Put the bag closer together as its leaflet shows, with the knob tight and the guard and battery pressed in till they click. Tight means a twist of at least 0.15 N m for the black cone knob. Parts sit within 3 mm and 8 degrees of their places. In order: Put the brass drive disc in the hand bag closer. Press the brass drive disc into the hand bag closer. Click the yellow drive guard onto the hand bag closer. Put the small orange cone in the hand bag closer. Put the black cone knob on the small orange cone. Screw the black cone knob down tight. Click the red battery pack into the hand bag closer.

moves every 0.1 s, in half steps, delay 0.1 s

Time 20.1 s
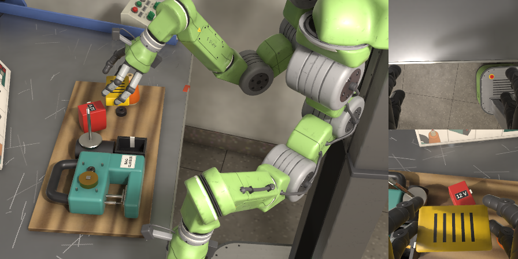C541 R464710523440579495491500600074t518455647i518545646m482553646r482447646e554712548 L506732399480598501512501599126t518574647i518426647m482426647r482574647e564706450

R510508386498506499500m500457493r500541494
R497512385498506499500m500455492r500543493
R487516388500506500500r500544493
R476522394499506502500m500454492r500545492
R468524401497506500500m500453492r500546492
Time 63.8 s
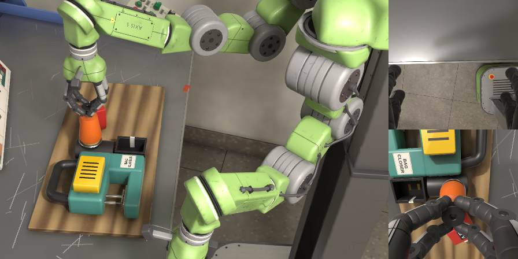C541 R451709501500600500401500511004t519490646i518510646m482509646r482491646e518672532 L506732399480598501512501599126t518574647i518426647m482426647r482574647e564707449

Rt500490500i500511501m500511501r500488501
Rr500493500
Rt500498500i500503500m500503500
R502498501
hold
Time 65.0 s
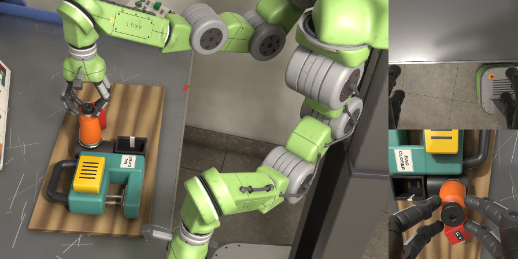C541 R451709501500600500401500490027t519479647i518521647m482521647r482479646e518671532 L506732399480598501512501599126t518574647i518426647m482426647r482574647e564707449

R503500503500378500500
R503498503500376500500e500494500
R503498503500378500500e496504499
R503498503500376500500
R502496501500378500500e497494497
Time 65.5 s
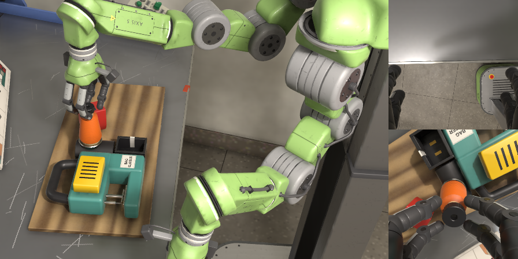C541 R451710501500600500462500407027t519479647i518521647m482521647r482479646e519667532 L506732399480598501512501599126t518574647i518426647m482426647r482574647e564707449

R502498501500378500500e497500497
R503500503500378500500e497502497
R503498503500376500500e498500499
R503500503500376500500e498500499
R503498503500376500500e498500499
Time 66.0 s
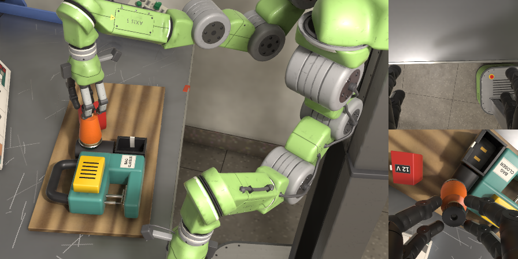C541 R451709501500600500565500424027t519479647i518521647m482521647r482479646e519667532 L506732399480598501512501599126t518574647i518426647m482426647r482574647e564707449

R503498503500376500500e498502499
R503498503500376500500e498502499
R503500503500378500500e498502499
R502498501500378500500e498502499
R502498501500376500500e500498500
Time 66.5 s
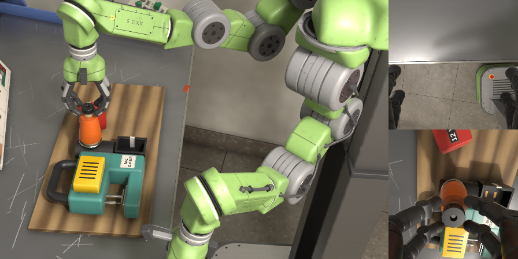C541 R451710501500600501598500522027t519479647i518521647m482521647r482479646e519667532 L506732399480598501512501599126t518574647i518426647m482426647r482574647e564707449

R503498503500376500500e500498500
R503500503500376500500t500503500i500497500m500497500r500503500e500500500
R503500503500376500500t500508500i500492500m500491500r500508500e499504502
R503498503499378502500t500503499i500495499m500495499r500505499e499502502
R503498503500378500500t500514494i500479491m500479491r500521491e499502502
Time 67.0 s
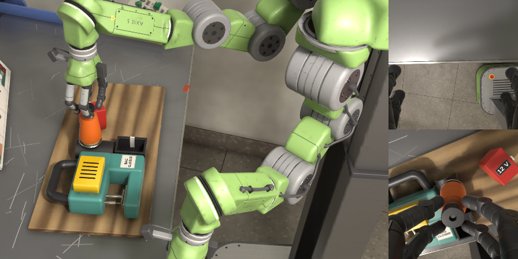C541 R451710501500600500515500599016t519484646i518516647m482515647r482485646e520667532 L506732399480598501512501599126t518574647i518426647m482426647r482574647e564707449

R503498503500384500500t500503500i500497500m500497500r500503500e497498500
R502498501500424500500i500499502m500502502r500501502
Rt500499503i500508503m500508503r500493503
R503498503500496500500t500505498i500490496m500491496r500510496
R503498503t500518491i500473485m500472485r500527485
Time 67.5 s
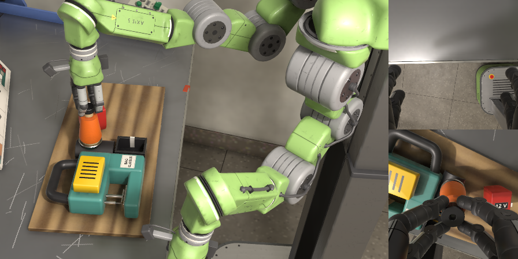C541 R451710501500600500461500592009t519488646i518513646m482513646r482488646e520666532 L506732399480598501512501599126t518574647i518426647m482426647r482574647e564707449

Rt500518491i500473486m500472486
R502498501499508502500t499513493i500479489m500479489r500522488
R502496501499548502500t499509496i500484492m500484493r500518491
R502496501500592500500t499507497i500485493m500486494r500517492
R502496501498618499500i500486493m500487494r500516492
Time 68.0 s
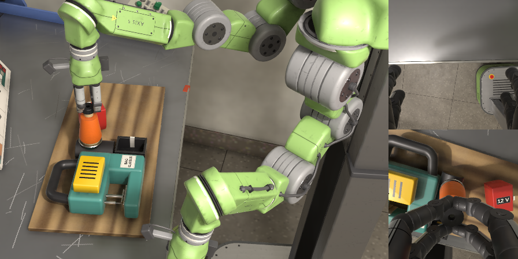C541 R451710501499600500481500598000t520495643i518504643m482503643r482494644e520667532 L506731399480598501512501599126t518574647i518426647m482426647r482574647e564707449

R502498501499624502500t499506497i500488494m500489495r500514493e494516498
R502498501499624502500t499504499i500492497m500493497r500510496e497506497
R502498501500624500500t499501500i500495499m500496499r500507498e497498497
R499498502500624500500t499500501i500498500m500499500r500504499e497496497
R500500503500624500500t499499500i500499500m500499500r500502499e497498497
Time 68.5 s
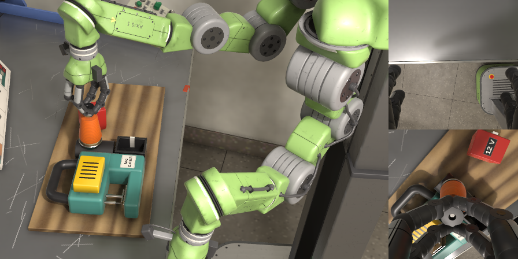C541 R452709501500600500578500563000t520494645i518505645m482505644r482494645e519670532 L506732399480598501512501599126t518574647i518426647m482426647r482574647e564707449

R500500503500624500500t499498501i500500499m500501500r500501500e498500499
R500500503500624500500i500501500r500499500e497500497
R500500503500624500500t499498501i500502500m500501500e497498497
R502500504500624500500t499498501i500501501m500501501r500498501e498500499
R502500504500624500500t499498501i500501501m500502501e497500500
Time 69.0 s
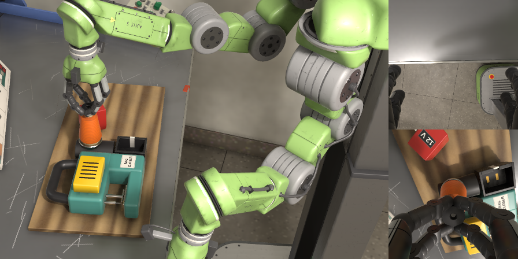C541 R451709501500600500587500450000t519493646i518508645m482507645r482493645e518670532 L506732399480598501512501599126t518574647i518426647m482426647r482574647e564707449

R502500504500624500500i500501501e496500499
R503502503500624500500t500498500r500498500e497500500
R503502503500624500500i500501500e497500500
R502502501500624500500e497500500
R502500501500624500500i500502501e496500499
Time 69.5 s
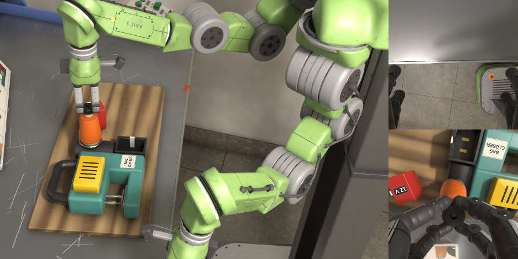C541 R451709501500600500507500400001t519490646i518508645m482508645r482492646e518670532 L506732399480598501512501599126t518574647i518426647m482426647r482574647e564707449

R502500504500624500500i500502501m500501501e497502500
R502500504500624500500t500501500i500500501m500499500r500501500e497502500
R502500504500624500500e499502502
R500500503499622502500e499502502
R502500504499622502500i500501500m500499500e500502500
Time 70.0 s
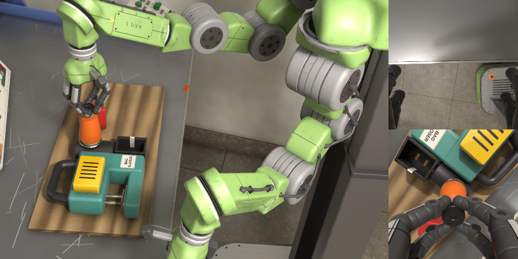C541 R451709501501600500414501448001t519490646i518507646m482508646r482491646e518670532 L506732399480598501512501599126t518574647i518426647m482426647r482574647e564707449

R502500504500616500500m500501500r500501500
R502500504500576500500t500498500i500505500m500504500r500497500
Rt500492501i500510501m500509501r500492501
Rt500489500i500513501m500512501r500489500
Ri500512501r500490501
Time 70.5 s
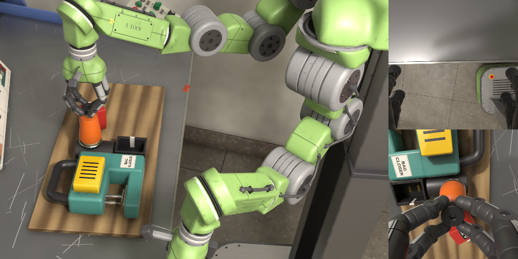C541 R451710501500600500401500512015t519484647i518515646m482515646r482485646e518672532 L506732399480598501512501599126t518574647i518426647m482426647r482574647e564707449

hold
Ri500503500
Rm500501500r500499500
hold
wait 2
R503498503500452500500e503486503
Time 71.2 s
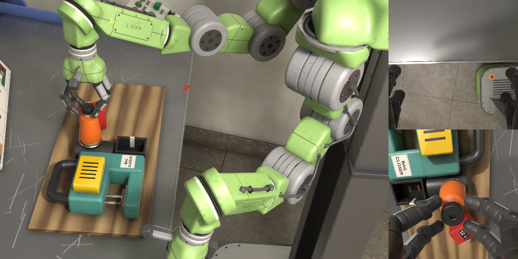C541 R451710501500600500401500511026t519479646i518521646m482521647r482479647e518672532 L506732399480598501512501599126t518574647i518426647m482426647r482574647e564707449

R503498503500404500500
R504498501500380500500
R504502501500378500500
R502498501500376500500e500492500
R500498503500376500500e496502499
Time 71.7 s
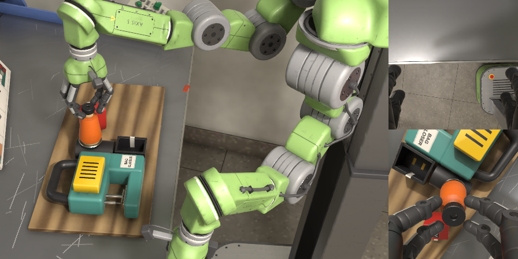C541 R451710501500600500420500440026t519479646i518521646m482521647r482479647e519667532 L506732399480598501512501599126t518574647i518426647m482426647r482574647e564707449

R500498503500378500500
R503498503500378500500e497498500
R504498501500376500500e497502497
R504500501500376500500e497502497
R502498501500378500500e497498497
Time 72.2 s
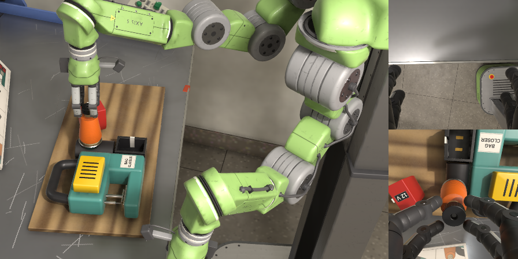C541 R451710501500600500516500401026t519479646i518521646m482521647r482479647e519667532 L506732399480598501512501599126t518574647i518426647m482426647r482574647e564707449

R503498503500378500500e497500500
R503498503500376500500e498500499
R503498503500376500500e498498499
R503500503500376500500e498500499
R503498503500376500500e498500499
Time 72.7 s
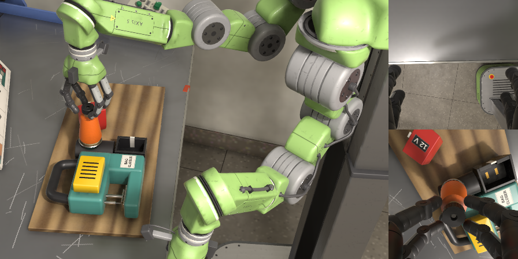C541 R451710501500600500598500479026t519479646i518521646m482521647r482479647e519667532 L506732399480598501512501599126t518574647i518426647m482426647r482574647e564707449

R503498503500378500500e498500499
R503498503500378500500e500500500
R503500503500376500500e500502500
R503498503500378500500t500502500i500498500m500497500r500503500e498504499
R502498501500376500500t500507500i500492500m500495500r500505500e497504500
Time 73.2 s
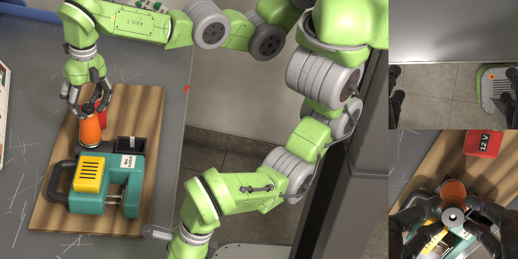C541 R451710501500600501572500569026t519479646i518521646m482521647r482479647e519667532 L506732399480598501512501599126t518574647i518426647m482426647r482574647e564707449

R502498501499376502500t500510500i500490500m500495500r500505500
R503498503499378502500t500504500i500496500m500495500r500505500e500496503
R503498503500386500500t500504500i500495500m500495500r500505500e497500500
R503498503500426500500t499500500i500499500m500499500r500501500
R503498503500468500500t500509497i500487495m500488495r500512495
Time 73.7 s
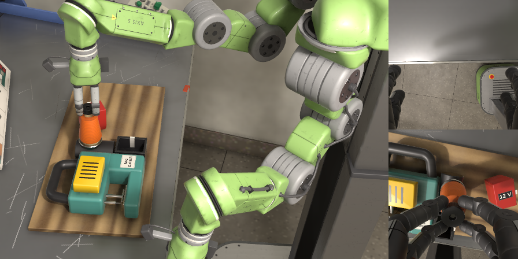C541 R451710501500600500467500594009t519488646i518513647m482514647r482486647e520667532 L506732399480598501512501599126t518574647i518426647m482426647r482574647e564707449

Rt500501500i500498500m500498500r500503500
Rt500506498i500491497m500491497r500510497
R503498503500508500500t500511495i500482492m500485493r500517492
R500500503500548500500i500481491m500483492r500518491
R502498501500590500500t500508496i500486493m500489495r500512494
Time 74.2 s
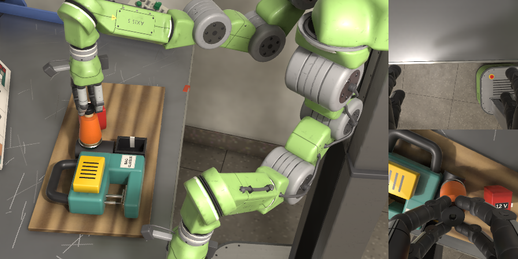C541 R451710501500600500462500593003t519491646i518509646m482508645r482491645e520667532 L506732399480598501512501599126t518574647i518426647m482426647r482574647e564707449

R502496501499614502500t499507497i500490495m500490496r500510496
R502498501499618502500i500491496m500491496r500508497e494512498
R500498503500620500500t499506498i500491497
R500498503500618500500t499504498i500494497m500493497r500505498e496498499
R500498503500618500500t499502499i500496498m500496498r500503499e498496499
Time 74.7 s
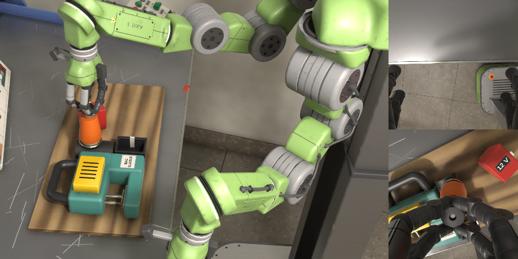C541 R451710501500600500551500586000t519493645i518506645m482507644r482493645e518671532 L506732399480598501512501599126t518574647i518426647m482426647r482574647e564707449

R502498504500618500500t499501500i500498499m500498500r500501500e500496500
R502498504500618500500t499500500i500499500m500499500r500499501e498500499
R502498504502618501500i501500500m501500500r500498501e498500499
R502498504500618500500t500499500i500501500m500501500r500497501e497500497
R502498504500618500500e497498500
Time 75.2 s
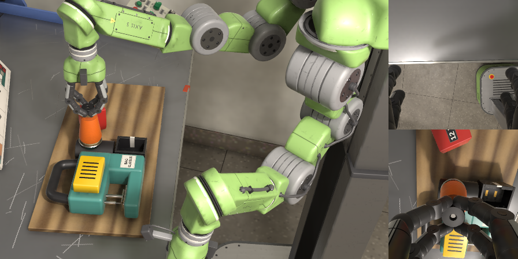C541 R451710501500600500600500499000t519492646i518508645m482508645r482493645e518670532 L506732399480598501512501599126t518574647i518426647m482426647r482574647e564707449

R502498504500620500500m500501501e497496500
R502500504500618500500e498498499
R503500503500618500500t500501500i500498500m500499500r500501500e498500499
R503500503500610500500i500497499m500498499r500502499e498498499
R503500503500572500500
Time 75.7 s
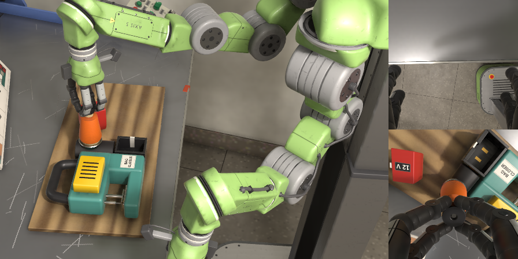C541 R451710501500600500550500413002t519491646i518509646m482509646r482491646e518670532 L506732399480598501512501599126t518574647i518426647m482426647r482574647e564707449

R503500503500530500500m500499500r500501500
Ri500499500r500500501
Rt499500500m500501500r500499500
R503498503500504500500t500499500i500501500r500499500
R503500503500526500500
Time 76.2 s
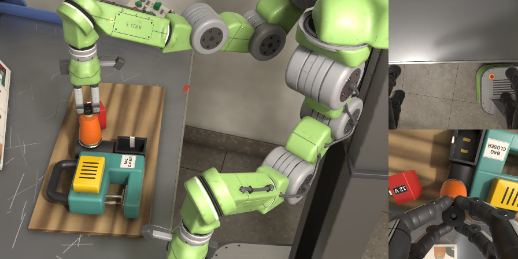C541 R451710501500600500520500402002t519491646i518509646m482509646r482492646e518670532 L506732399480598501512501599126t518574647i518426647m482426647r482574647e564707449

R502500501500550500500i500499500e497500500
R503498503500564500500t500501500i500498500m500499500r500501500
R503498503500566500500t500502499i500496499m500496499r500503499e499496502 Le498502499
R502500501499566502500t500503499r500504499
R502500504499566502500r500503499
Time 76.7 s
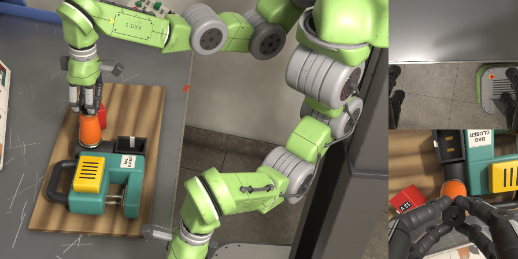C541 R451710501501600500479501402002t519491646i518508646m482509646r482492646e518670532 L506732399480598501512501599126t518574647i518426647m482426647r482574647e564707449

R502498504500566500500m500498500
R502500504500566500500t499501500i500499500m500499500r500501500
R500500503500566500500
R502500504500568500500t499500500i500501500m500499500
R502498504500568500500r500499500
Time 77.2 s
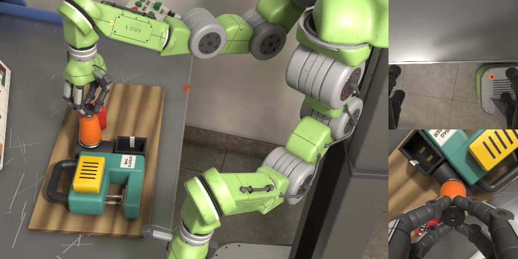C541 R451710501500600500428500430000t518491646i518507646m482509646r482492646e517673531 L506732399480598501512501599126t518574647i518426647m482426647r482574647e564707449

R502500504500566500500i500502501m500499500
R502500504499566502500t500501500r500498501
R502498504499566502500i500503501r500497501
R502498504500568500500m500499499
R502498504500564500500
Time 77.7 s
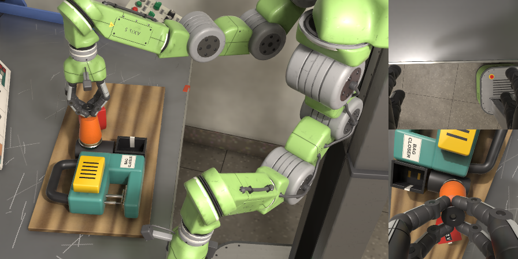C541 R451710501500600500402500481000t518489647i518506645m482510647r482493645e517675531 L506732399480598501512501599126t518574647i518426647m482426647r482574647e564707449

R502498504500542500500
hold
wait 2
Rt500501500i500502501m500499500r500498501
Rt500499500i500501500m500500501r500500499
Rm500501500r500499500
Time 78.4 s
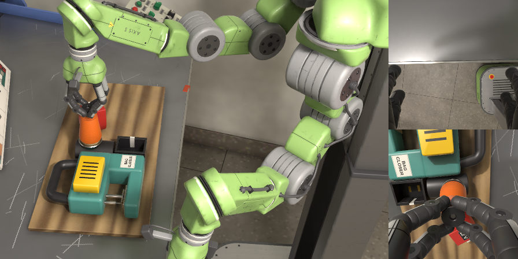C541 R451710501500600500401500510001t518488647i518505645m482511647r482493645e517675531 L506732399480598501512501599126t518574647i518426647m482426647r482574647e564707449

Rt500498500i500502500m500502500r500498500
Rt500498500i500504500m500503499r500497500
Rt500497500i500505501m500504500r500496501
Rt500492500i500515501m500509500r500487501
Rt500490500i500523502m500511500r500480502
Ri500526502m500508500r500476502
Ri500516501r500487501
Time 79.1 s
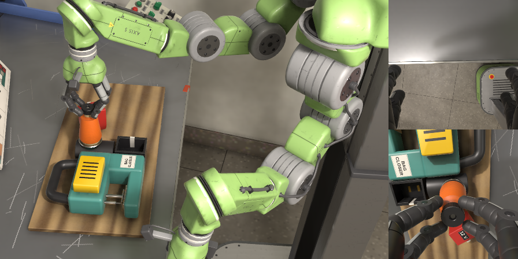C541 R451710501500600500401500511025t518479647i518519646m482521646r482480646e517675531 L506732399480598501512501599126t518574647i518426647m482426647r482574647e564707449

Ri500502500r500498500
Ri500496500r500503500
Rr500504500
hold
hold
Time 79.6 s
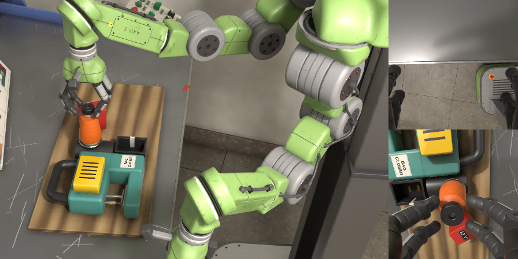C541 R451710501500600500401500511033t518476647i518525646m482523646r482475646e517675531 L506732399480598501512501599126t518574647i518426647m482426647r482574647e564707449

hold
R503484503t500494499i500505500m500506500r500495500e502480501 Le498502499
R503470503499496502500t500489499i500511500m500512500r500489500
R502458507499474504500t500484500i500516501m500516500r500484501
R503462513498446506500t500486500i500514500m500515500r500485500
R503466518498420509500i500509500r500490500
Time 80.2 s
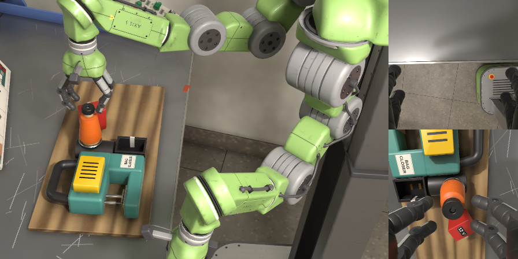C541 R451704502499600499400499499057t518463647i518536647m482536647r482464647e518669532 L506732399480598501512501599126t518574647i518426647m482426647r482574647e564707449

R503478521498404512500m500505500
R501486524501396514500i500502500
R501490524503392515500
R502494523507392516500
R502496523509392518500
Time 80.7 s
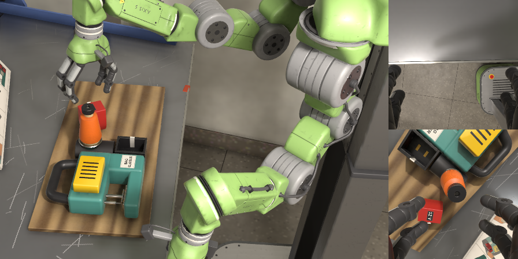C541 R451700506491599495430490429069t518457646i518542646m482543647r482457646e522668536 L506732399480598501512501599126t518574647i518426647m482426647r482574647e564707449

R502498523510392519500
R504500524512392520500
R504502524515392520500
R502504525518392523500e519522518
R501504524519394524500e514536514 Le498500499
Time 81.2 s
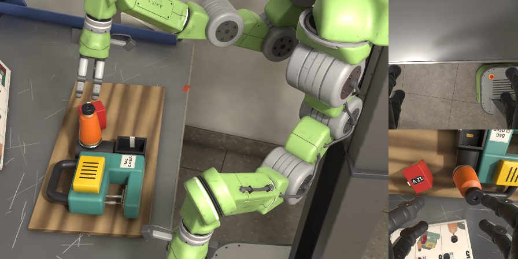C541 R451700511481598490520494402069t518457646i518543646m482543647r482457646e529670541 L506732399480598501512501599126t518574647i518426647m482426647r482574647e563707449

R502506523521396525500
R502506523524396525500
R502508523525396526500
R502510523528396529500
R502512523530398530500
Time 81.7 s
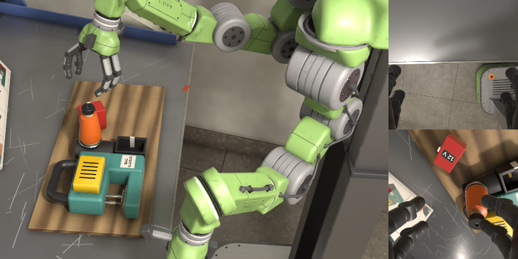C541 R450701517471594485589521459070t518457646i518543646m482543647r482457646e535677546 L506732399480598501512501599126t518574647i518426647m482426647r482574647e563707449

R502514523532398530500
R502514523534400531500
R501516524536400532500
R501520524537402534500
R502524523540402533500
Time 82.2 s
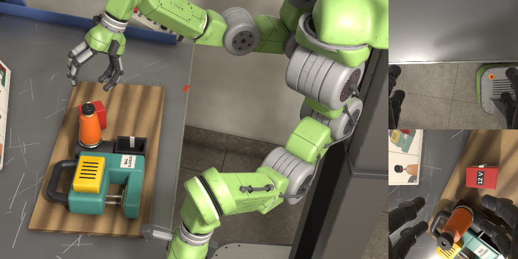C541 R450705522461590481575543549070t518457646i518543646m482543647r482457646e542682550 L506732399480598501512501599126t518574647i518426647m482426647r482574647e563707449

R504526524541406535500
R502528523543408536500
R502532523543412536500
R502536520540420533500
R502540517534434528500
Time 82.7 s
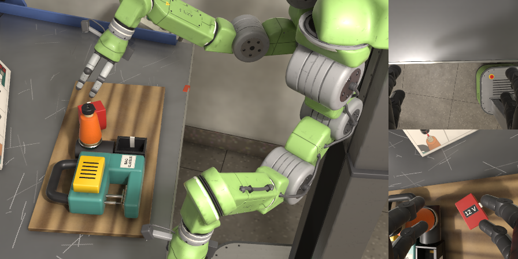C541 R449712527452584476498526597070t518457646i518543646m482543647r482457646e550689554 L506732399480598501512501599126t518574647i518426647m482426647r482574647e563707449

R501542511528450523500
R502544510520464517500
R502534507512480510500
R502522504505492504500
hold
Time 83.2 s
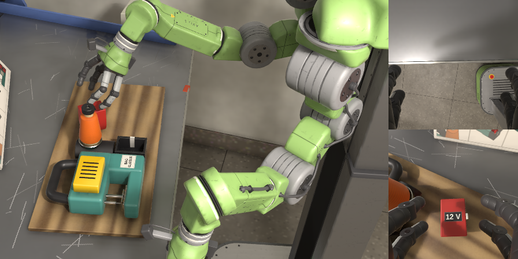C541 R449723530447581474456500590070t518457646i518543646m482543647r482457646e555695556 L506732399480598501512501599126t518574647i518426647m482426647r482574647e563707449

hold
R502498501500500500500
hold
R502502501
R504508501
R503518500e503514500
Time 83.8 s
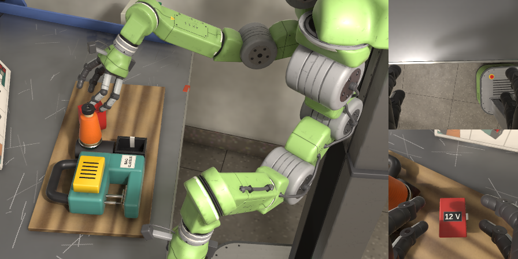C541 R449724530447581474455500589070t518457646i518543646m482543647r482457646e555695556 L506732399480598501512501599126t518574647i518426647m482426647r482574647e563707449

R503528500
R503534500
R503532500
R502530501t500503500i500497500m500497500r500503500
R502522501t500509500i500491500m500492500r500509500
